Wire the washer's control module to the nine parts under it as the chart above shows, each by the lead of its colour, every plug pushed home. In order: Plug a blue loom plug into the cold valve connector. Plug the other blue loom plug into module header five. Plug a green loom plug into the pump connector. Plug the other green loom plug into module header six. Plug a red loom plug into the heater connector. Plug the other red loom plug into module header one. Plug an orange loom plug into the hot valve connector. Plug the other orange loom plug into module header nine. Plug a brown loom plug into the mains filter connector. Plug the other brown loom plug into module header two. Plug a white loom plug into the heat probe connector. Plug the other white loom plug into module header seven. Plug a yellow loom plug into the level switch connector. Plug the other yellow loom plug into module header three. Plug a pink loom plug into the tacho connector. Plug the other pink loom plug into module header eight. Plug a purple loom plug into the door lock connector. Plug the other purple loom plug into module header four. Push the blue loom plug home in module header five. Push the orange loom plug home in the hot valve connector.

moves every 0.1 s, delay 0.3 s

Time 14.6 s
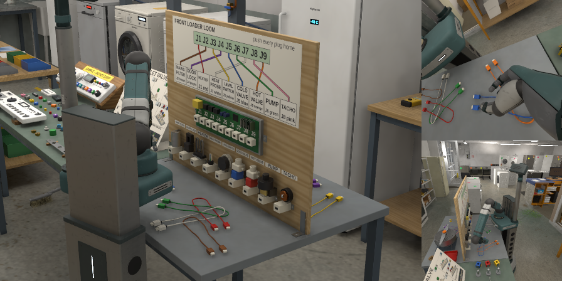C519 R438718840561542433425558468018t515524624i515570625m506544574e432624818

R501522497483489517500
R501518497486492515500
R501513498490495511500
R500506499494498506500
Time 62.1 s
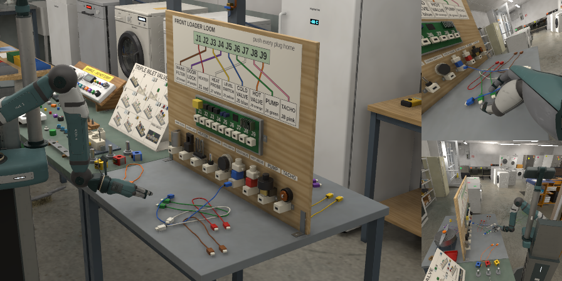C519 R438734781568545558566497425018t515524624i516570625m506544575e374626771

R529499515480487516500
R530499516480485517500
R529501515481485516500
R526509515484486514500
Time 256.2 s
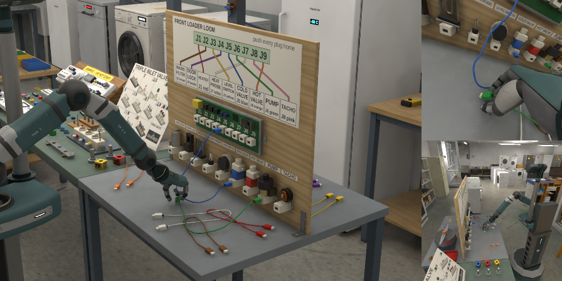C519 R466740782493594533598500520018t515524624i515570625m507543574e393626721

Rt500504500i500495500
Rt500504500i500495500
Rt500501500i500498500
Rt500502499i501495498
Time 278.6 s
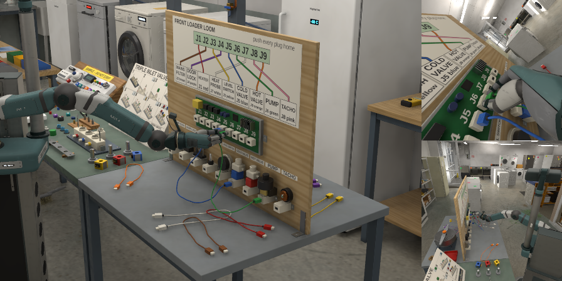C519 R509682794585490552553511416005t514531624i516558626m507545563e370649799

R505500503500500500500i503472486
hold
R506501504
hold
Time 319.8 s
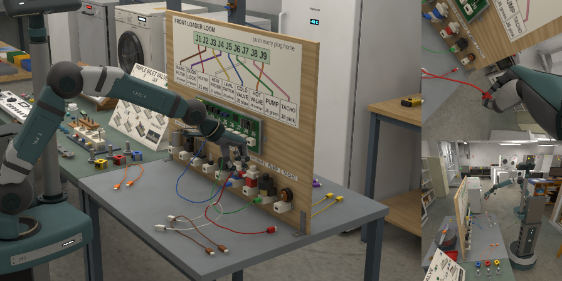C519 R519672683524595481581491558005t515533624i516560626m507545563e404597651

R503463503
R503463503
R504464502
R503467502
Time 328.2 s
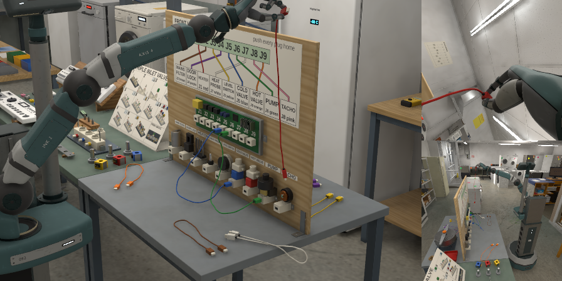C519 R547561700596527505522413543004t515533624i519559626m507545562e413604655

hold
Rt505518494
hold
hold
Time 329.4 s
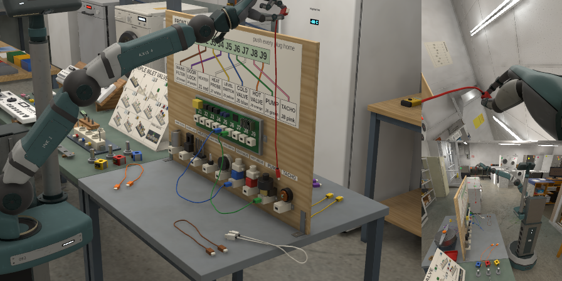C519 R547561700596527505522413543005t518532624i519559626m507545562e413604655

hold
hold
hold
hold
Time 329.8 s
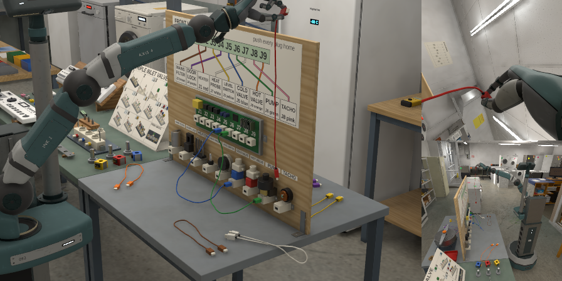C519 R547561700596527505522413543005t518532624i519559626m507545562e413604655

hold
hold
hold
hold
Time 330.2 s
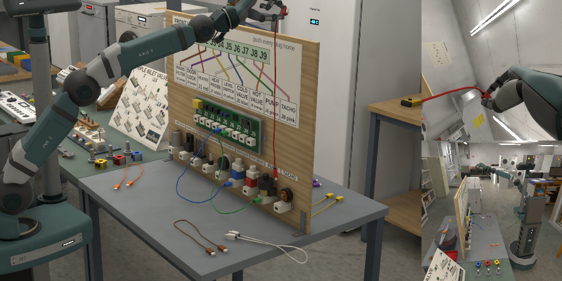C519 R547561700596527505522413543005t518532624i519559626m507545562e413604655

hold
hold
hold
hold
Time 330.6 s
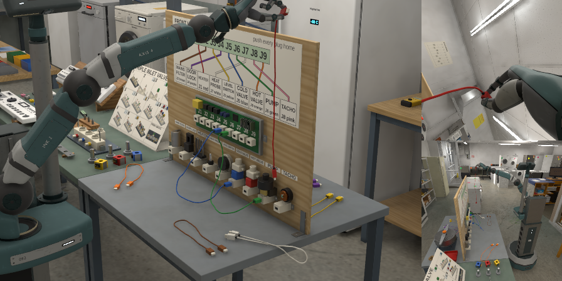C519 R547561700596527505522413543005t518532624i519559626m507545562e413604655

hold
hold
hold
hold
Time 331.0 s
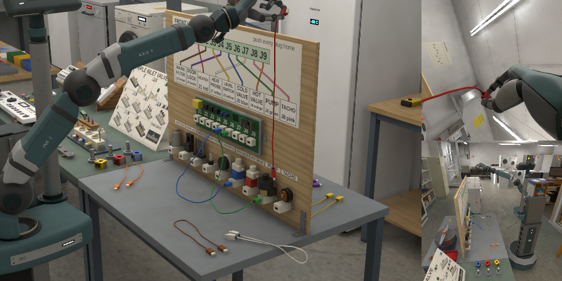C519 R547561700596527505522413543005t518532624i519559626m507545562e413604655

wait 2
R495502499499500503500
R490505497497500506500
R481510495495500510500
R473515492492500514500
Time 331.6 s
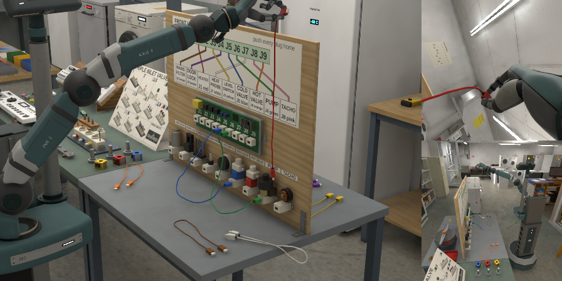C519 R547561700596527505522413543005t518532624i519559626m507545562e413604655

R466520490489500519500
R461523488487500523500
R459525487486499525500
R459526487486499525500
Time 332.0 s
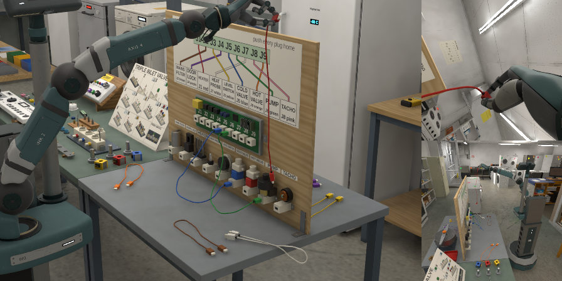C519 R541565698592538503532418548005t518532624i519559626m507545562e404598653

R459526487487498525500
R459526488487498525500
R460526488487497525500
R463524489487497523500
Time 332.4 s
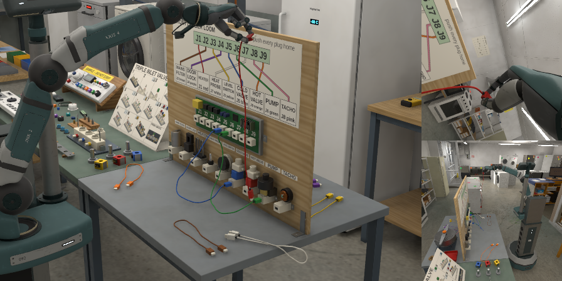C519 R524576693575566494555443562005t518532624i519559626m507545562e393592649

R470521491490497519500
R479515493493498515500
R489508496496499509500
hold
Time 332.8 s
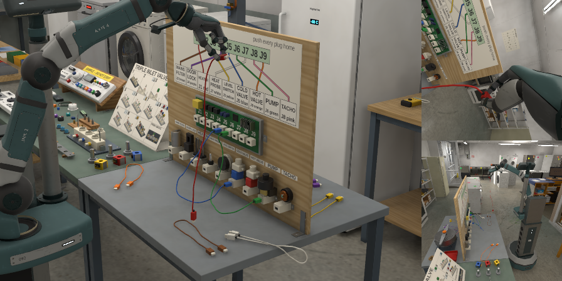C519 R505588687548586481567478571005t518532624i519559626m507545562e389591648

hold
hold
hold
hold
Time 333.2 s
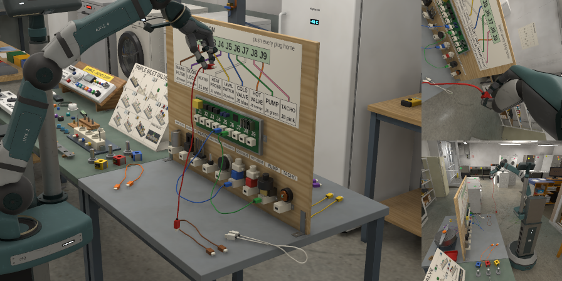C519 R497594685533591474567497574005t518532624i519559626m507545562e390591649

hold
hold
hold
hold
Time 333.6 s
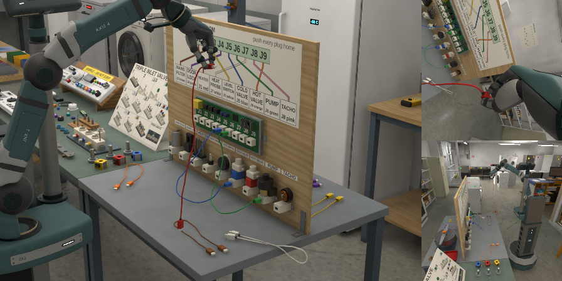C519 R497594685533591474567497574005t518532624i519559626m507545562e391591649

hold
hold
hold
hold
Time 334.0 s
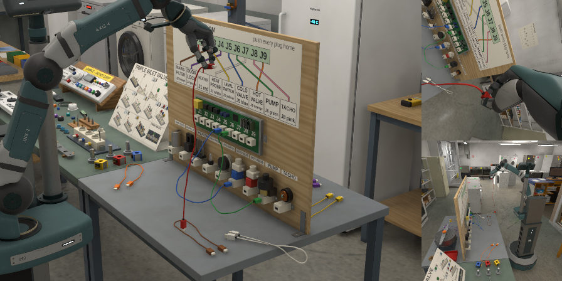C519 R497594685533591474567497574005t518532624i519559626m507545562e391591649

hold
hold
hold
hold
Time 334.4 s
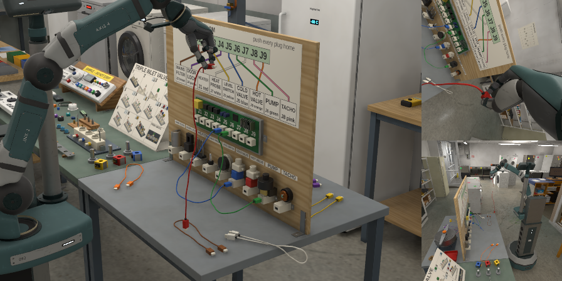C519 R497594685533591474567497574005t518532624i519559626m507545562e391591649

hold
hold
hold
hold
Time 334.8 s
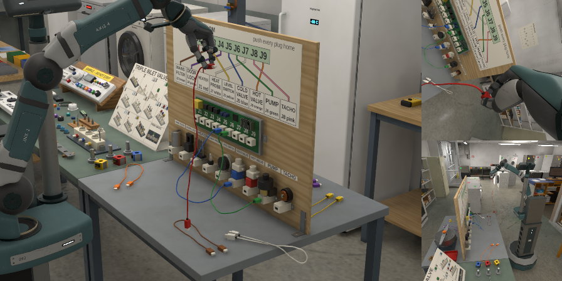C519 R497594685533591474567497574005t518532624i519559626m507545562e391591649

hold
Rt504518494 B499500499
B494500492
B484500480
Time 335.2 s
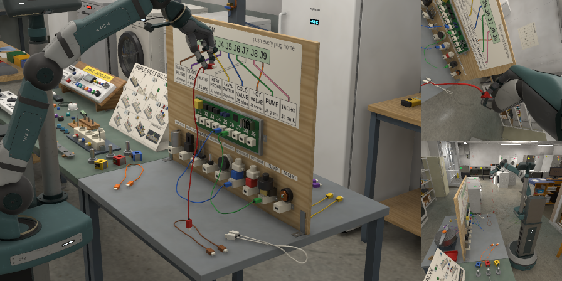C519 R497594685533591474567497574005t518532624i519559626m507545562e391591649

B473501466
R497499501 B462502454
Rt501518494 B454502444
B447503437
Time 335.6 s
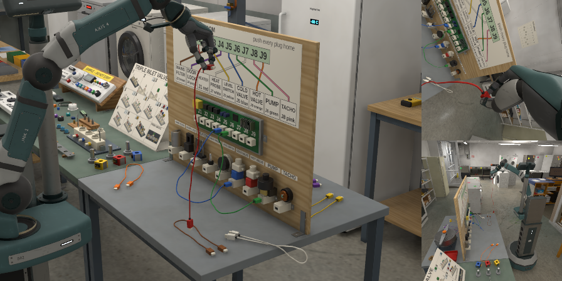C519 R496594684532591474568497573005t520532624i519559626m507545562e389591650

R500500500500500500500 B442504430
B439504426
B439504427
Rt500518494 B439504426
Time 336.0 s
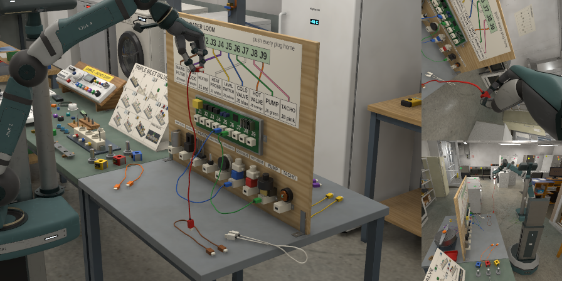C519 R489594677528591469578497562005t520532624i519559626m507545562e377591660

B442504429
B447503436
B454503445
B462502455
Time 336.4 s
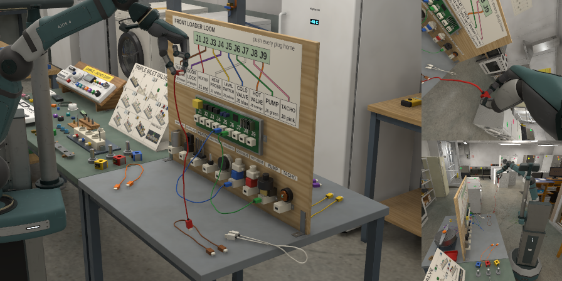C519 R477594668520591464590497543005t520532624i519559626m507545562e364591677

R501500498 B471502466
B482501480
R500500499
R500500499 B494501506
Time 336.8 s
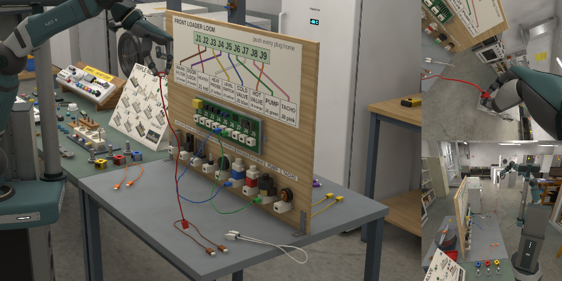C519 R465594663513591460597497525005t520532624i519559626m507545562e356591692

R500500499 B486500518
B474500534
R500499507t500518495 B465499548
B456498560
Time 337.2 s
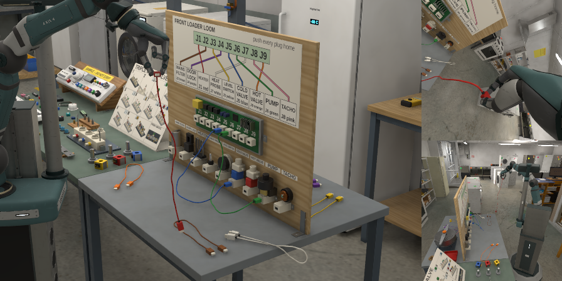C519 R463594663512591460598497521005t520532624i519559626m507545562e355591696

R500499501 B450497569
B446497574
B444496577
R498500500 B444496577
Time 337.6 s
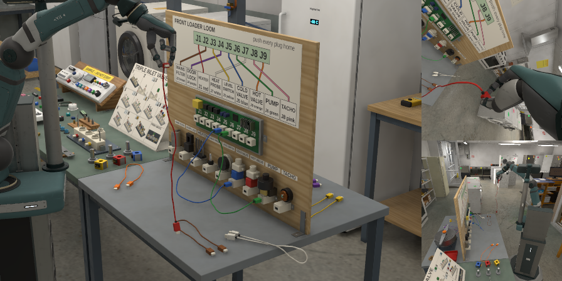C519 R467594696516591462594497533005t519532625i519559626m507545562e356591714

B445496574
B450496567
B455497560
B463498548
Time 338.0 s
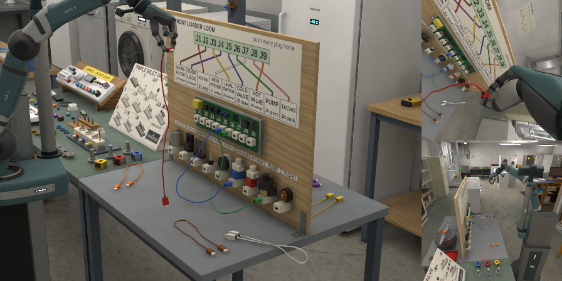C519 R465594744524591466586497551005t518532625i519559626m507545562e352591745

B473498535
R501500497 B484499522
hold
hold
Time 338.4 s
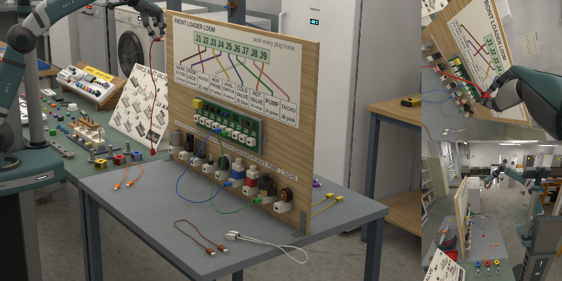C519 R453594795530591471574497568005t518532625i519559626m507545562e344591768

hold
hold
hold
hold
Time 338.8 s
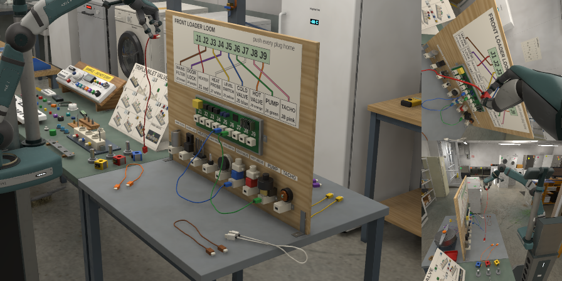C519 R450594803531591473571497570005t518532625i519559626m507545562e342591773

hold
hold
hold
hold
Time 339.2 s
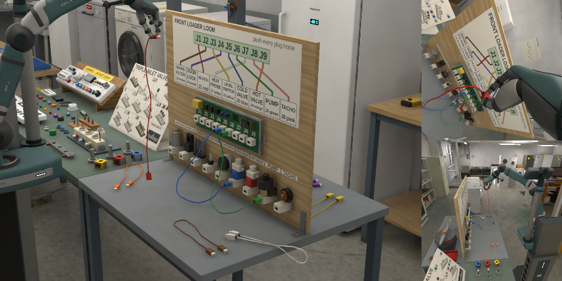C519 R450594803531591473571497570005t518532625i519559626m507545562e342591773

hold
hold
hold
hold
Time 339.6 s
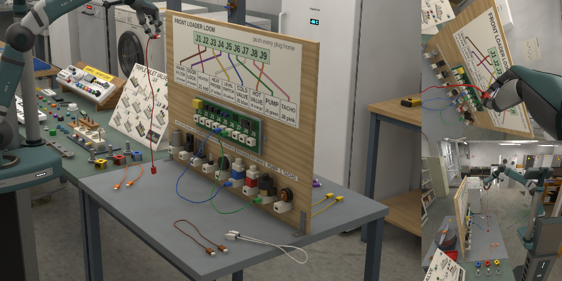C519 R450594803531591473571497570005t518532625i519559626m507545562e342591773

hold
hold
hold
hold
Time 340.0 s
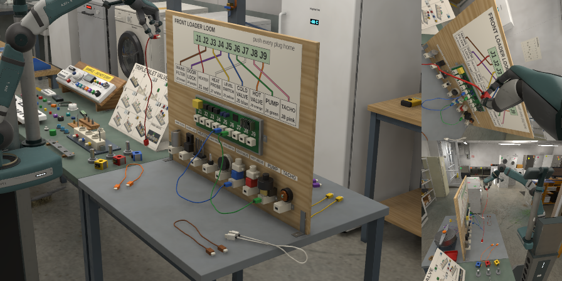C519 R450594803531591473571497570005t518532625i519559626m507545562e342591773

Rt501519494
hold
hold
hold
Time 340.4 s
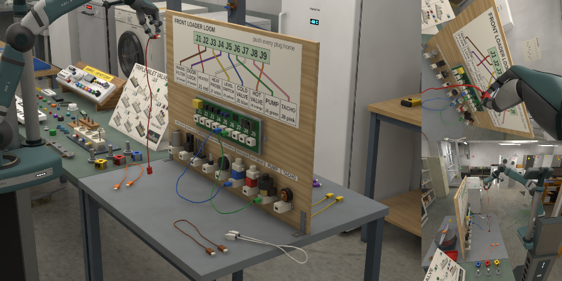C519 R450594803531591473571497570005t518532625i519559626m507545562e342591773

hold
hold
hold
hold
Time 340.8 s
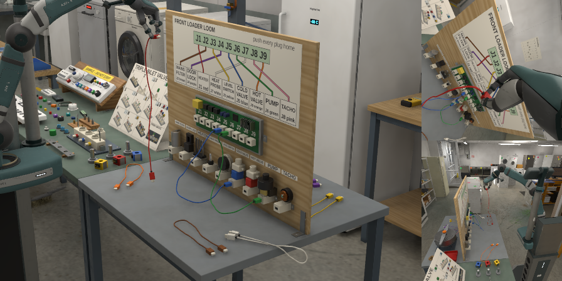C519 R450594803531591473571497570005t518532625i519559626m507545562e342591773

hold
hold
hold
hold
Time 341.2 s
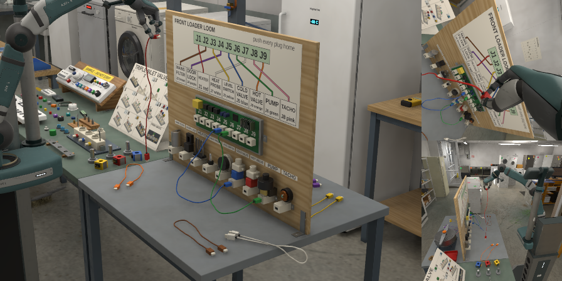C519 R450594803531591473571497570005t518532625i519559626m507545562e342591773

hold
hold
hold
hold
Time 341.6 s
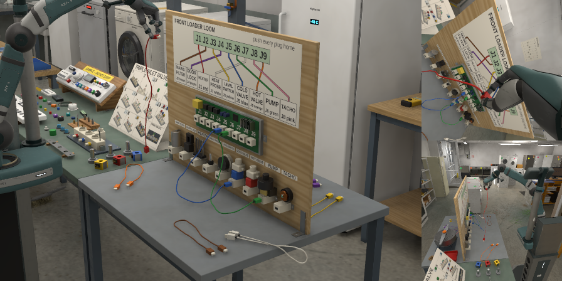C519 R450594803531591473571497570005t518532625i519559626m507545562e342591773

R499500500499499500500
R499500501498498499500
R499500503497496499500
R498500505496494499500
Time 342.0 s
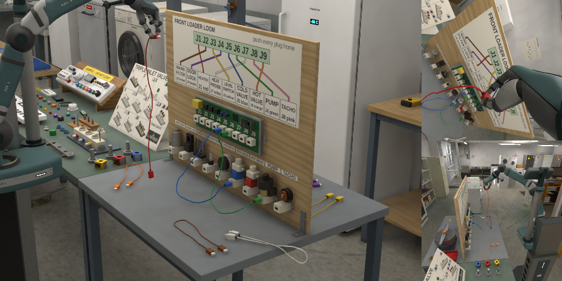C519 R450594803531591473571497570005t518532625i519559626m507545562e342591773

R497500507494492498500
R496501508493490497500
R496501509491487496500
R495501511489485496500
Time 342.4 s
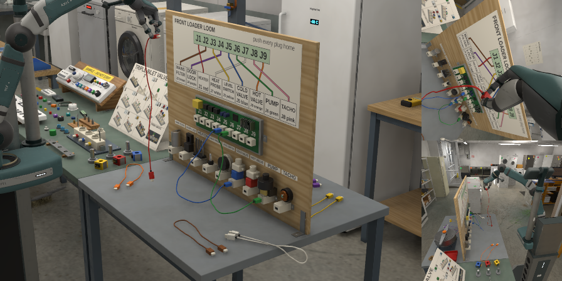C519 R449594804534589470567499575005t518532625i519559626m507545562e342591773

R494502513487483496500
R493502513486481495500
R492502515485479494500
R491502516484477493500
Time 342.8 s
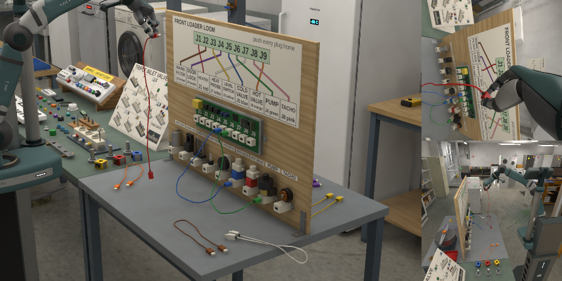C519 R448594807543584467554506584005t518532625i519559626m507545562e340591773

R490503518482475491500
R489503518481473490500
R489502518480472490500
R489503518479471490500
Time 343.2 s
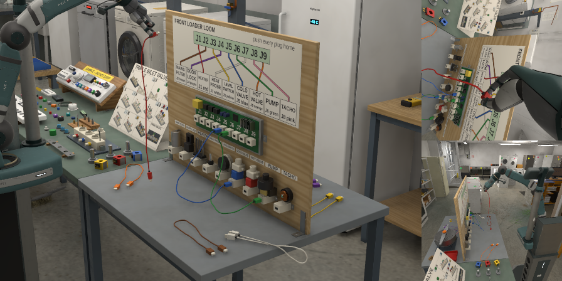C519 R446595814562570465525525594005t518532625i519559626m507545562e337590774

R489504518480472489500
R488504518480472488500
R488502517481472488500
R489502516481474488500
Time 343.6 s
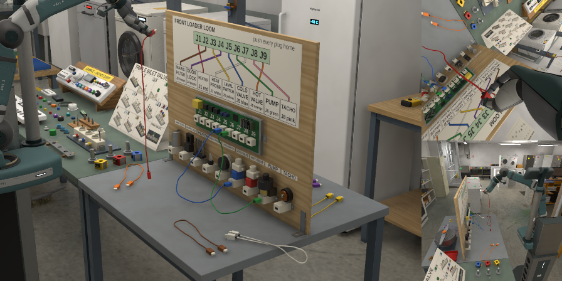C519 R443595822584550477492552585005t518532625i519559626m507545562e332589773

R490503515482475489500
R490503513484478490500
R491502511486480490500
R492503510487482491500
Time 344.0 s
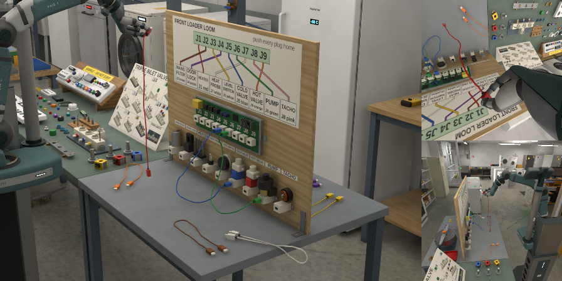C519 R439596830595532500475574562005t518532625i519559626m507545562e326588771

R494516509487484494500
R495532509488486497500
R496552508488488500500
R496569506488489502500
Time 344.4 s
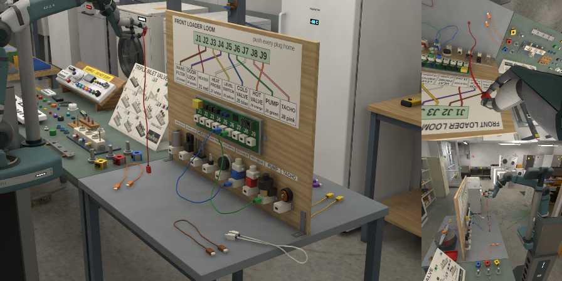C519 R435597837594520527472591530005t518532625i519559626m507545562e323587770

R497576505489491504500
R498574504491493505500
R498559502493496505500
R498541501495497504500
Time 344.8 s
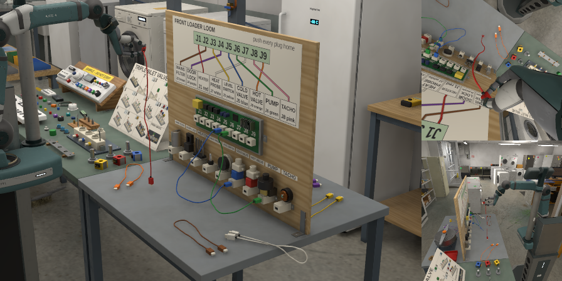C519 R433619841588525541470595507005t518532625i519559626m507545562e322587770

R499521501
hold
hold
hold
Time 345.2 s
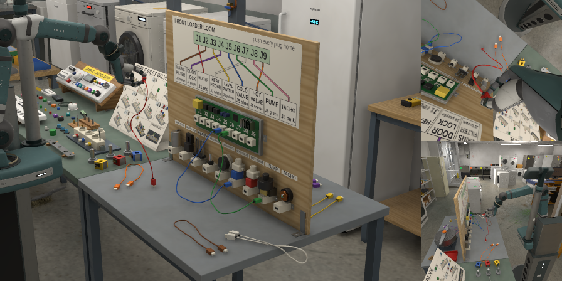C519 R432645842583535544464593495005t518532625i519559626m507545562e326588772

hold
Rt502519493
R499499500
hold
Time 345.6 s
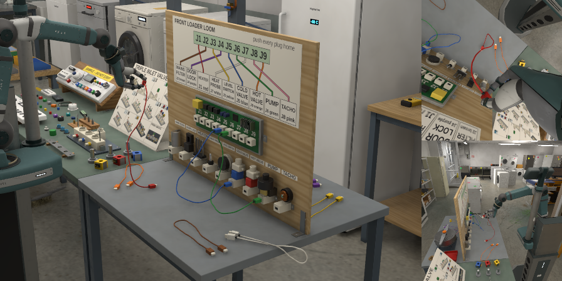C519 R432647842582536544463593494005t518532625i519559626m507545562e327588773

hold
hold
hold
R500499499
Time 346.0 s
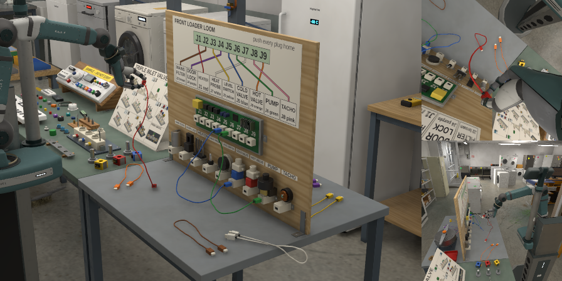C519 R432646842582536544463593494005t518532625i519559626m507545562e327588773

R503500495500501500500
R511501485500504500500
R520502472500507501500
R527502458499510501500
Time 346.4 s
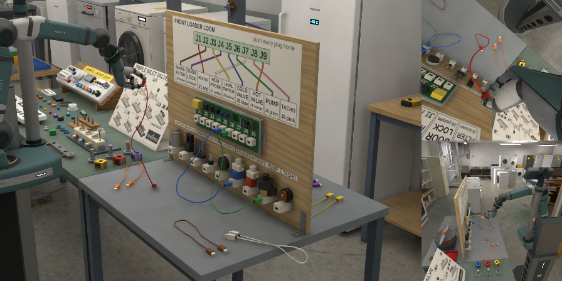C519 R432646842582536544463593494005t518532625i519559626m507545562e327588773

R531503449499512501500
R530503444500513501500
R528503441500514501500
R525502438499514502500
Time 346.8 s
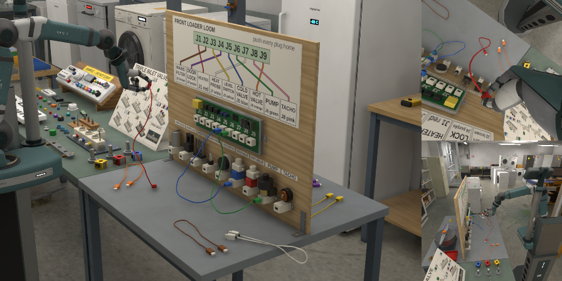C519 R438647833585536538462592496005t518532625i519559626m507545562e328588772

R522501437498513503500
R520500436498513505500
R517500436498514506500
R513500434499514507500
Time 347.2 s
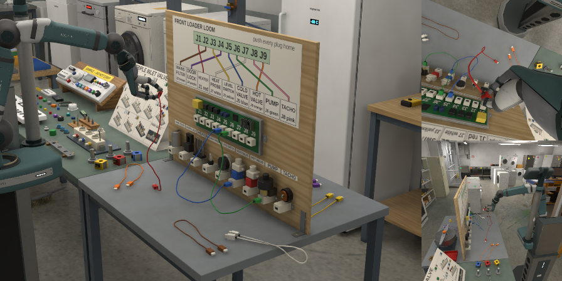C519 R451648806590539518460591504005t518532625i519559626m507545562e332588770

R510500433499514507500
R506502434499513508500
R504511438499512509500
R504527445500511511500
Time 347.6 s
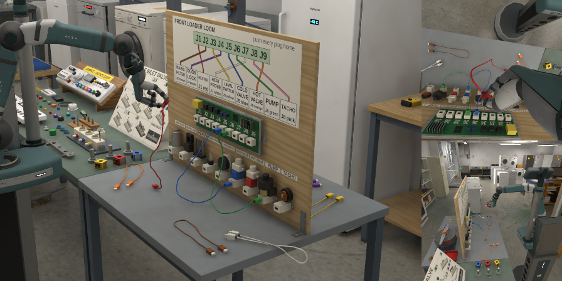C519 R457649779588547499453588511005t518532625i519559626m507545562e337589768

R505543456500509513500
R506554471501506514500
R505559483501503514500
R504561491501502515500
